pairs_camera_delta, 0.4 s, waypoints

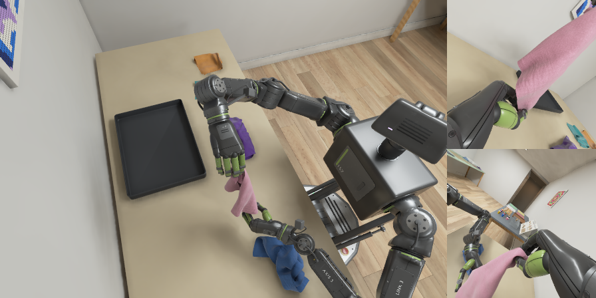R 35 54 741, 13 79 60, 30 55 -78, 0, tips 16 44 122, 20 58 125, 4 57 124, -13 54 122, -28 56 109. L 100 196 978, -33 -68 66, 94 -29 18, 0, tips 15 -43 122, 21 -57 125, 4 -56 124, -12 -54 121, -28 -56 110. Base. Camera 1835, 0 -52 -85

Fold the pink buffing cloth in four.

R: position x=-1 y=-1 z=+2 thumb thumb_x=+1 thumb_y=+9 thumb_z=-4 index index_x=+0 index_y=-8 index_z=-3 middle middle_x=+0 middle_y=-2 middle_z=-1 ring ring_x=+0 ring_y=+1 ring_z=+0 little little_x=+0 little_y=+1 little_z=+0 | L: position x=+1 y=+3 z=-3 rotation rx=-0.3 ry=+0.0 rz=+0.3 thumb thumb_x=+2 thumb_y=-10 thumb_z=-4 index index_x=+0 index_y=+9 index_z=-2 middle middle_x=+0 middle_y=+3 middle_z=-1 ring ring_x=+0 ring_y=+1 ring_z=+0 little little_x=+0 little_y=+3 little_z=+0 | base forward=+0 left=+0 turn_left=-0.1
